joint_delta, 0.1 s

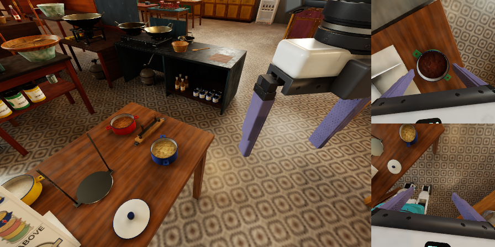R joints 103 50 -63 123 -60 115 -98, 311 -206 1144, 0 0 -100, 0 -100 0, 128. L joints 88 92 -114 61 -77 68 -87, 283 720 832, 0 0 -100, 81 58 0, 128. Torso joints 384. Base. Camera 153 -11 1359, 73 -10 -68, -13 -99 0

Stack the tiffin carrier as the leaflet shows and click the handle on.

L475488481489530466496500 B500500500
